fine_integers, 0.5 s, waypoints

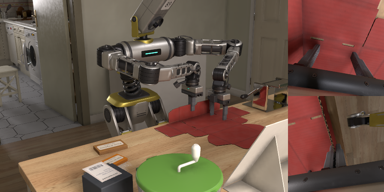R 288 118 821, 0 0 -100, -100 0 0, 3. L 368 221 785, 0 -1 -100, 100 -1 0, 79. Base. Camera 1569 -971 1397, -81 51 -29, 54 84 -3
28757,11760,82103,-22202,22222,-59,263,36831,22053,78484,22263,22097,-39,7857,0,0,0

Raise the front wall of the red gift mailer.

29615,8835,82031,-22173,22337,16,33,36608,22111,83747,22167,22194,-38,7917,-20,-2,-1
